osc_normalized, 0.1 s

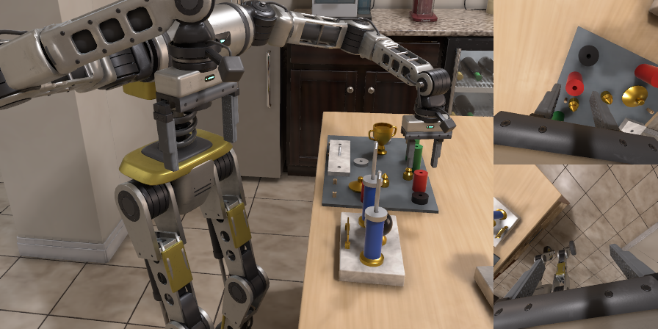R 393 -320 366, 0 0 -100, 0 -100 0, 110. L 459 377 88, 0 0 -100, -77 -64 0, 50. Camera 886 -790 668, -59 68 -44, 76 65 -3

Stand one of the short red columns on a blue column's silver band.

[0.000, 0.000, 0.000, 0.000, 0.000, 0.000, -1.00, 0.006, 0.001, -0.064, 0.000, 0.000, 0.000, 0.09]
